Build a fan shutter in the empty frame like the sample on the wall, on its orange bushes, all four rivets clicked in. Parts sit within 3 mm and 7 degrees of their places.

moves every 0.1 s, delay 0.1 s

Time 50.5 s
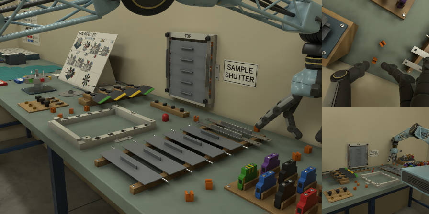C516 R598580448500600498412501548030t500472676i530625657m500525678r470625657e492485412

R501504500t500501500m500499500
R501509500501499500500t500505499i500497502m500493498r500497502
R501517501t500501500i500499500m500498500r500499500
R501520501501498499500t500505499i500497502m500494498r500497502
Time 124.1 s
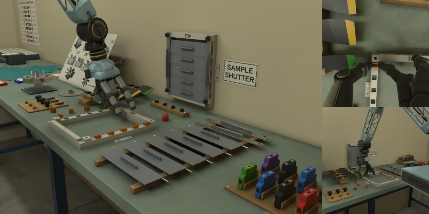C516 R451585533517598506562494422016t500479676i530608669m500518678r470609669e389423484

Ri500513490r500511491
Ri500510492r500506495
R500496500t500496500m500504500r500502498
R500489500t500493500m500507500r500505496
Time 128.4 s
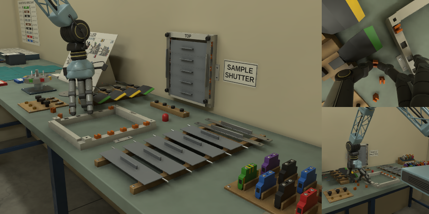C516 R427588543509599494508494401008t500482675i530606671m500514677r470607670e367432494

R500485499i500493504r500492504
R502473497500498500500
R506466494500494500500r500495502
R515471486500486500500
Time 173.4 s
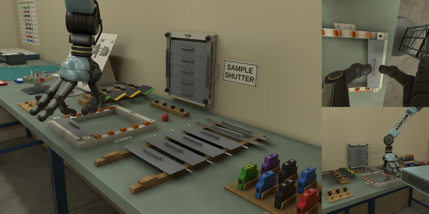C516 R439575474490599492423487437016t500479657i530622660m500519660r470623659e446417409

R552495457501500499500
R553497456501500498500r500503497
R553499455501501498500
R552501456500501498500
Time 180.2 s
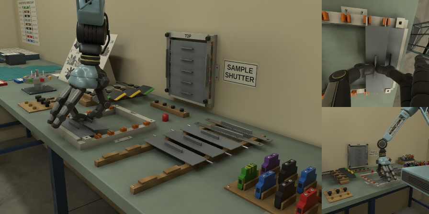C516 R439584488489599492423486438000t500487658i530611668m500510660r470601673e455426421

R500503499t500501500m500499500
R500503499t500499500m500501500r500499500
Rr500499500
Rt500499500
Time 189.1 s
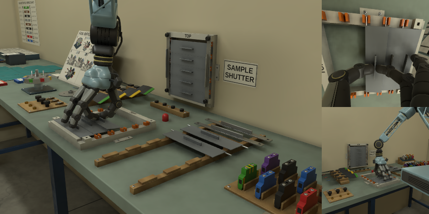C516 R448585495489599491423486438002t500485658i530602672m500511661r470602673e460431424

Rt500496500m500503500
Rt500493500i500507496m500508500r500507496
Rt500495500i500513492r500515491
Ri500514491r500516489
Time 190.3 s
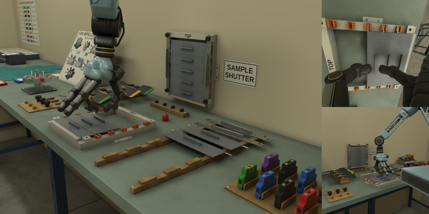C516 R451577493489599492423487438016t500479658i530625657m500519660r470621660e456426417

R557493465501500499500
R560495464501500498500
R560497463e509509465
R561499464500500498500
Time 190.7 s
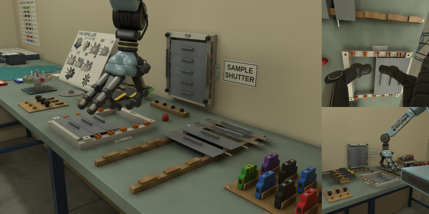C516 R473573480491599494423489437016t500479658i530625657m500519660r470624657e457426402

R561502463501500498500
R560503464501500497500
R559505465
R556506467501500498500
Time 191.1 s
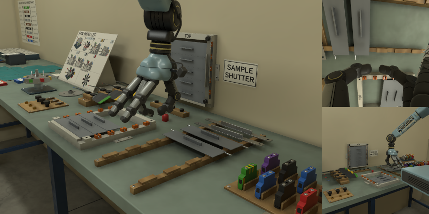C516 R501573464493600495423492437016t500479658i530624657m500519660r470625657e463433387

R547511471501500498500
R536515478
R521519488500500498500
R509520496
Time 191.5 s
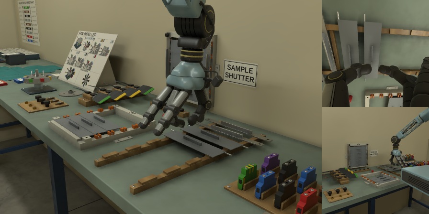C516 R518577453494600496423493437016t500479658i530624657m500519660r470625657e467439381

R502514500
R500506501
hold
hold
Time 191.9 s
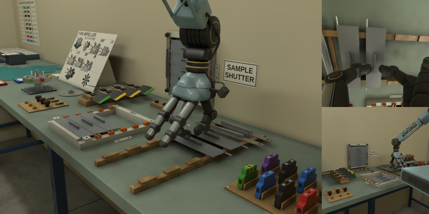C516 R520583452495600496423494437016t500479658i530624657m500519660r470625657e470442382

hold
hold
hold
R500505500
R499510500500501500500t500502500m500498500
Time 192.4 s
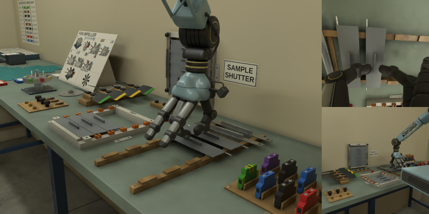C516 R520583452496600496423494437016t500479658i530624657m500519660r470625657e469442382

R499513500t500505500m500495500
R499511500m500495500
Rt500504500m500495500
Rt500504500m500495500
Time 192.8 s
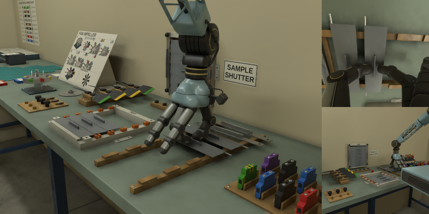C516 R520587452495600496422494438008t500483657i530624657m500514660r470625657e471444383

Rm500495500
R500501500t500503500m500495499
Rt500504500m500496499
Rt500499500m500498499
Rt500501499i500498502m500495497r500497503
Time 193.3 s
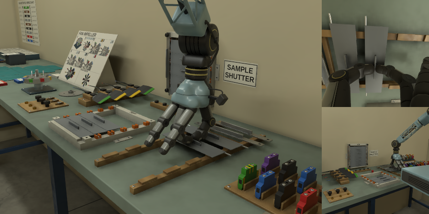C516 R520587452496600496422494438000t500486658i530624657m500510661r470625657e471444383

Rt500502498i500494505m500492496r500493506
Rt500503498i500491507m500492496r500493506
Rt500504498i500492507r500492506
Ri500492506r500492506
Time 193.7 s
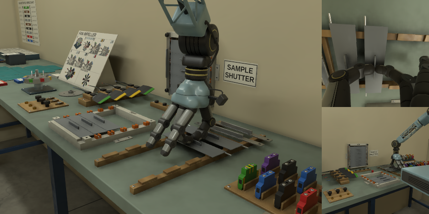C516 R520588452496600496422494438000t500486657i530617663m500508660r470618662e471444383

Ri500492506r500492506
R500499500i500492505r500492505
R500493500t500503499i500493505m500494497r500492505
R498484501i500494504m500495497r500493504
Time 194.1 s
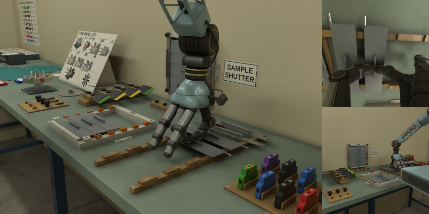C516 R520587452496600496422494438000t500486657i530608670m500508660r470608670e471444383

R492473506t500502499r500493504e489486497
R484466513500500501500i500501499m500495498
R470472524499500502500m500496498
R457482535498500502500i500502498
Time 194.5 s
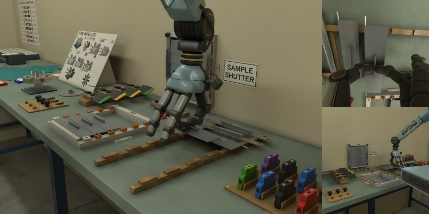C516 R515576456495600496422494438000t500486657i530605672m500509660r470601674e467439382

R447490543498500502500
R445493544498500502500i500498501
R445496543499500503500i500496502r500500499
R445499544499500503500r500501499
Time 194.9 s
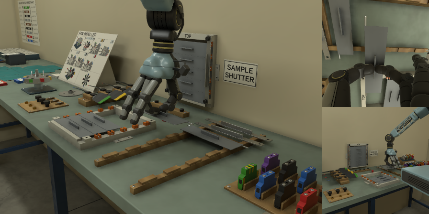C516 R491572474492599493422490438000t500486657i530604672m500509660r470600674e462430396

R445502544
R445503543499499502500
R447505542
R451506539
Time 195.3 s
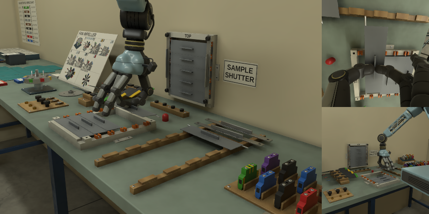C516 R472573489490599492423487438000t500486657i530602673m500509660r470601673e460429408

R460510531500500501500e502507529
R472514522
R485519512
R494519505
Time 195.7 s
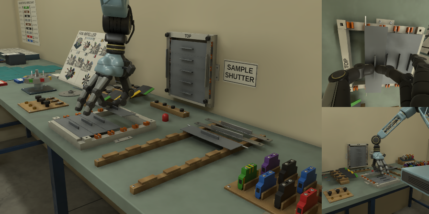C516 R457578501490599491423486438000t500486657i530602673m500509660r470601673e460431421

R498513501
R500506500
hold
hold
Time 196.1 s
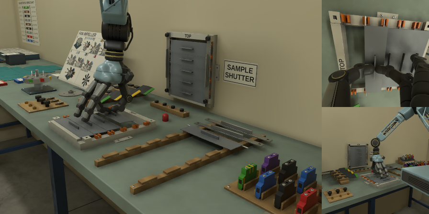C516 R456583502489599491423486438000t500486657i530602673m500509660r470601673e462434424

hold
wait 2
R500501499
R500503499
R500505499
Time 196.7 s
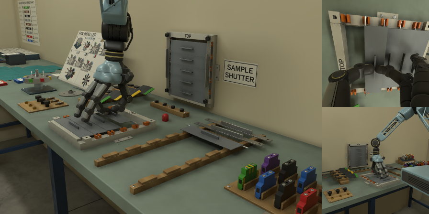C516 R456583502489599492423486438000t500486657i530602673m500509660r470601673e463434424

R500505500
R500504500
R500504500t500502499m500497498r500501499
R500503500t500501500m500499500r500501500
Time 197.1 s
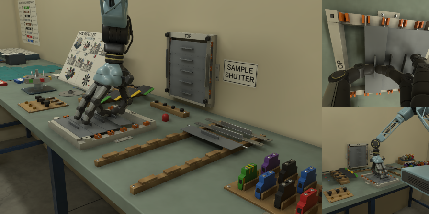C516 R456585502489599492423486438000t500486657i530602673m500509660r470601673e463435425

R500502500t500499500m500501500r500500501
Rr500499500
Rt500499500
Rt500498500m500501500
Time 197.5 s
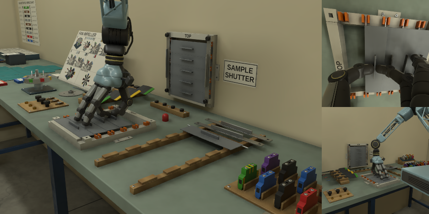C516 R456586502489599492423486438002t500485658i530602673m500510661r470601674e464436425

Rt500496500m500503500r500501500
Rt500493500i500507496m500509500r500508496
Rt500495500i500515491m500508499r500513492
Rt500498500i500516489r500516489
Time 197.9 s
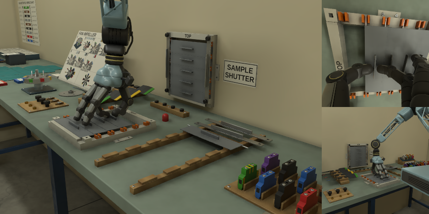C516 R456586502489599492423486438011t500480658i530606671m500515661r470605671e464436425

Ri500513490m500502500r500514490
R500499499i500505496r500510493
R500493499i500505495r500507495
R502484499i500505496
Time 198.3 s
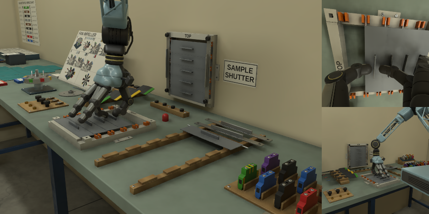C516 R456585501489599492423486438016t500479658i530619662m500519660r470623659e463435425

R510476495i500505496
R522473489r500501499
R539478480501500500500i500505496r500502498
R553487473501500499500
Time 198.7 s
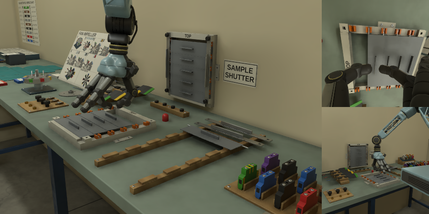C516 R462576499490599492423487438016t500479658i530622660m500519660r470623659e461431419

R561493468
R563495468501500499500
R563497467501501498500
R564499467501501498500
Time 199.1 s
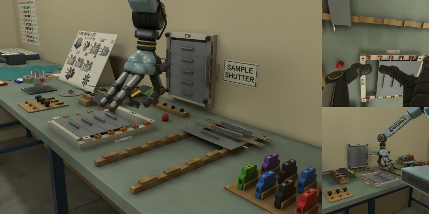C516 R486573486490599494423489437016t500479658i530625657m500519660r470623659e464432406

R564502468501500498500r500503497
R564505468501500498500
R563506467501500497500
R559507469e515522480
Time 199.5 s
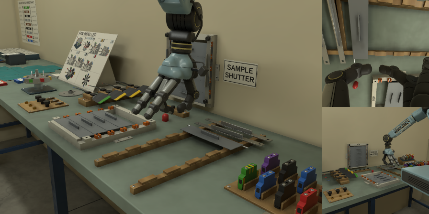C516 R513574473492600495422491438016t500479658i530625657m500519660r470623659e469439395

R551510474501500498500
R540514480
R524518489500500498500
R510520496
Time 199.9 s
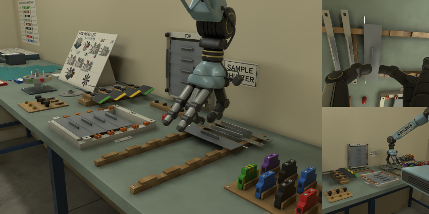C516 R532578463494600497422493437016t500479658i530625657m500519660r470622659e475448388

R502514500
R500506500
R499501500
hold
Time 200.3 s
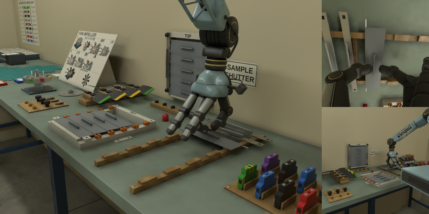C516 R534583463495600496422494437016t500479658i530625657m500519660r470622659e477451389

hold
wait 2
R500505501
R500509501t500502500m500498500r500502498
R500512501t500505500m500495500
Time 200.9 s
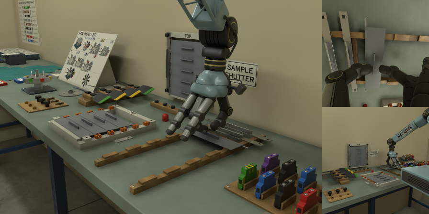C516 R533584463495600496422494437016t500479658i530625657m500519660r470622659e477452389

R500509501m500495500
R499506501t500504500m500495500
Rt500503500m500495500
Rt500503501m500495500
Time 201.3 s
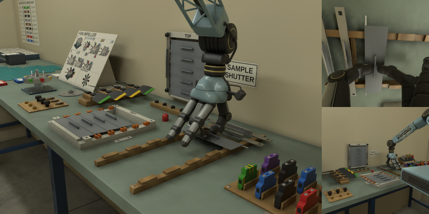C516 R534587464495600496422494437006t500484657i530625657m500514660r470621660e479453390

Rt500503501m500495500
R500501499500500500500t500503501m500500499
Rt500499500m500498499
Rt500500499i500497502m500495497r500502498
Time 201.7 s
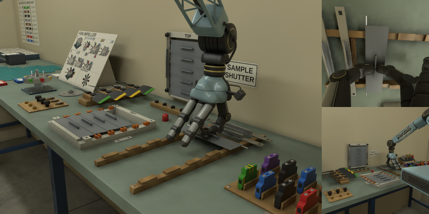C516 R534587464495600497422494437001t500487658i530625657m500511661r470621660e478453390

Rt500501498i500493506m500491496r500498502
Rt500503498i500493506m500491495r500494505
R500501500i500492506m500492496r500492506
Rt500504499i500492506r500491506
Ri500492506r500493505
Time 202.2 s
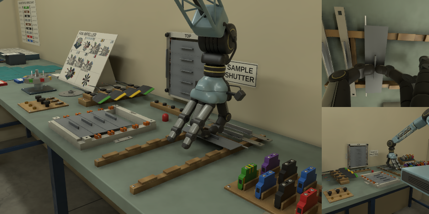C516 R533588463495600497422494437000t500487657i530617663m500509660r470616665e478453390

R500499500t500503499i500492505m500494497r500492505
R499493500i500492505r500492505
R498484501t500502499i500492505m500495497
R492472506i500492505r500496502
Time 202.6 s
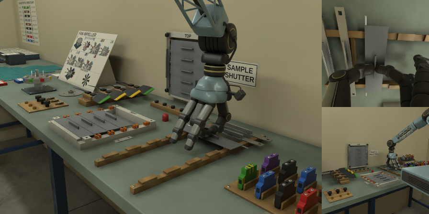C516 R533586463495600496422494437000t500487657i530606671m500509660r470605672e477452390

R482465512i500494503r500497501
R466471523499500501500i500498501m500496498
R453481532498500502500r500498501
R444491538498500503500t500502499i500500499e490484522
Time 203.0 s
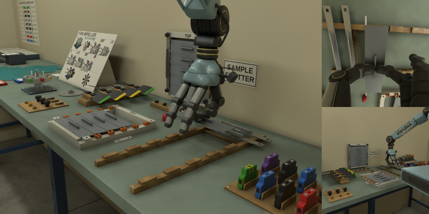C516 R526575468495600496422494438000t500487657i530599674m500509660r470601674e473444391

R441494539498500503500i500500499e491487523
R440497539i500501499r500501499
R440498540499500502500
R440501540499499502500i500502499r500502499
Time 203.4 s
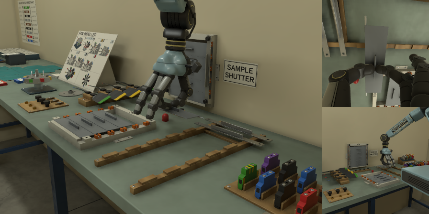C516 R503572483493600494422490438000t500487657i530600674m500509660r470600674e468438401

R441503539499499502500
R443505538499500502500
R447507536
R457511529500500502500
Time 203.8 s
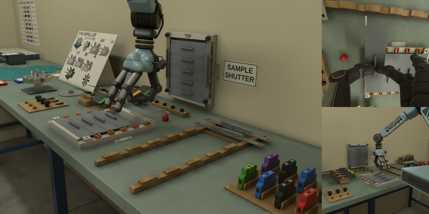C516 R479573499491599492423488438000t500487657i530601673m500509660r470602673e464434415

R469514521
R482518511
R492519505
R498514501
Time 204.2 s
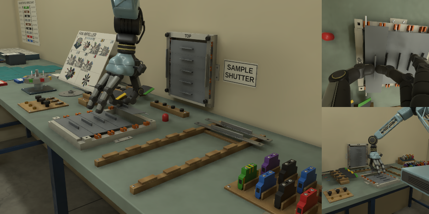C516 R464580508489599491423486438000t500487657i530602673m500509660r470602673e465437426

hold
R501501500
hold
hold
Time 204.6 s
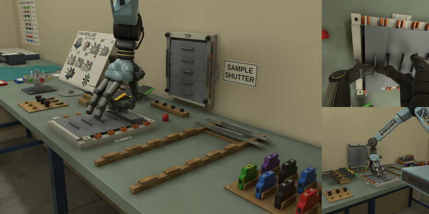C516 R464583509489599492423486438000t500487657i530602673m500509660r470602673e466438427

hold
hold
R500502500
R501504500
R501505500
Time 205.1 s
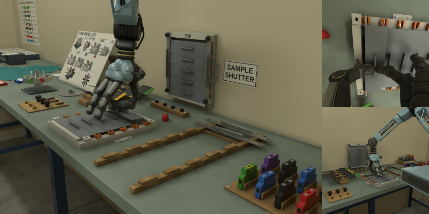C516 R464583509489599492423486438000t500487657i530602673m500509660r470602673e466439427

R500505500
R499505500
R499504500t500501499i500501500m500497498
R500503500t500501500i500501500m500499500
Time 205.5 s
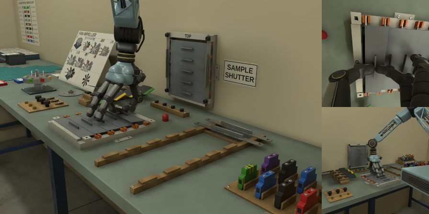C516 R465585509489599492423486438000t500487657i530602673m500509660r470602673e467440428

R500503500t500499500i500499500m500501500
Ri500499500
Rt500499500
Rt500498500m500501499
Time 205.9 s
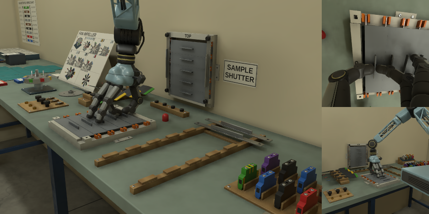C516 R465586509489599492423486438001t500486657i530601673m500511661r470602673e467441428

Rt500496500m500503499
Rt500491501i500508496m500509500r500507496
Rt500491501i500513492m500507500r500515490
Rt500491501i500515490r500516489
Ri500514490r500514489
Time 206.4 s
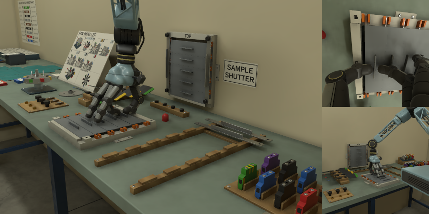C516 R465586509489599492423486438014t500480657i530608669m500517660r470608669e467440428

R500499500t500495501i500510493r500510493
R501493500i500507495r500506495
R502486499t500498502
R510476497t500503501i500501499r500502499
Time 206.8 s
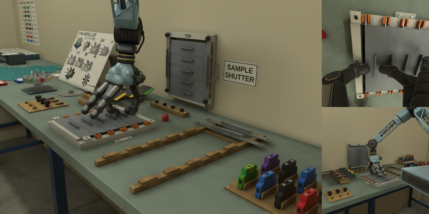C516 R465585509489599492423486438021t500474657i530623658m500519660r470623658e466440428

R520472494t500506500i500502498
R539478488
R554487484e512509476
R564493480
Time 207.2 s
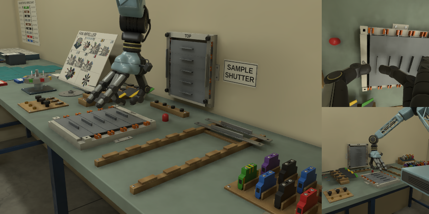C516 R473576506489599492423487438017t500478658i530623659m500519660r470625657e465436422

R566494479
R566495480
R566497480499500500500
R567500480
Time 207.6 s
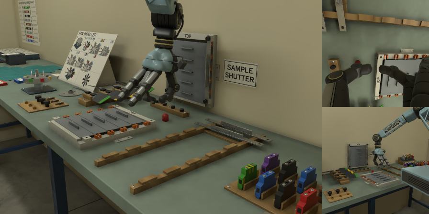C516 R499573499489599492423486438016t500479658i530623659m500519660r470625657e472443413

R566502480
R566504480
R566505480
R565506481
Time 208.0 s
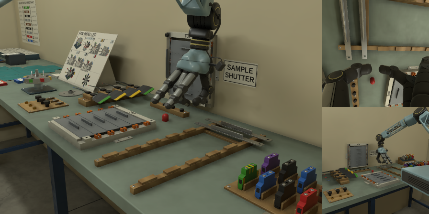C516 R526573491488599491423485438016t500479658i530623659m500519660r470625657e479453410

R562507482
R552512485
R539517489
R522520494e510524504
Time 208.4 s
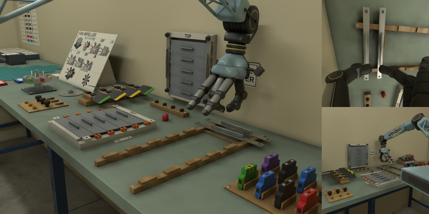C516 R551576483487599491423485438016t500479658i530623659m500519660r470625657e485466411

R509520498
R502515501
hold
R500501501
